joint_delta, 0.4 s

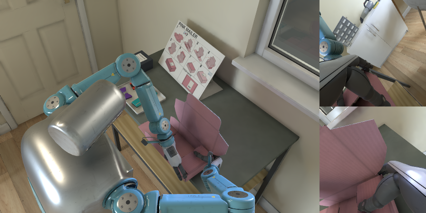R joints 104 42 -139 107 -25 -21 -139, 530 -107 73, 12 91 -39, 83 -31 -46, 75, tips 15 2 125, 21 92 125, 4 93 126. L joints 118 -2 -138 106 32 -5 62, 382 -77 61, 15 -2 -99, 12 99 0, 96, tips 16 10 124, 21 -103 125, 4 -104 125. Torso joints 284. Base. Camera -59 -551 1173, 41 54 -74, 79 -61 0

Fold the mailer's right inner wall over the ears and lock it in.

R497499501498499500500487t500507500i500493501m500498500 L493453516462604472448500t499499500i500500500m500500500 B500500500
